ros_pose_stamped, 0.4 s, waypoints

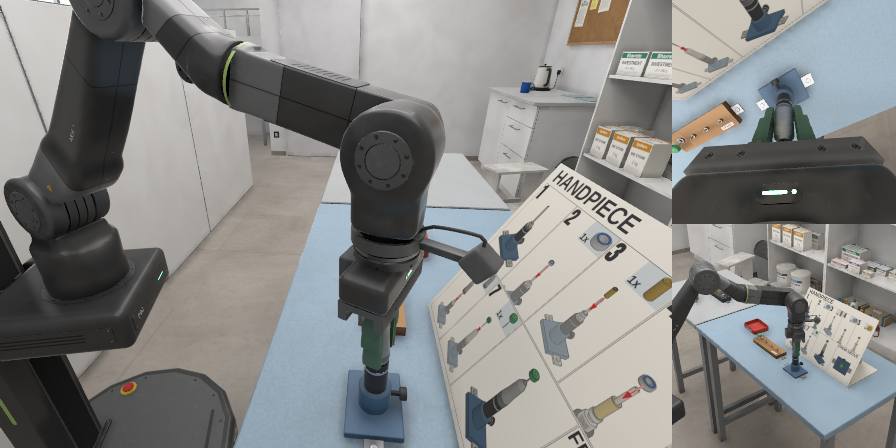R 576 -390 956, 0 0 -100, -62 -78 0, 27. Camera 486 -666 1254, 13 88 -45, 99 -15 0
pose: {position: {x: 0.5763, y: -0.3903, z: 0.9556}, orientation: {x: 0.944, y: -0.331, z: 0.001, w: 0.000}}
gripper: {position: 0.0270}

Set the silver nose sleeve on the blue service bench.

pose: {position: {x: 0.5740, y: -0.3896, z: 0.9588}, orientation: {x: 0.997, y: 0.075, z: 0.000, w: -0.004}}
gripper: {position: 0.0004}
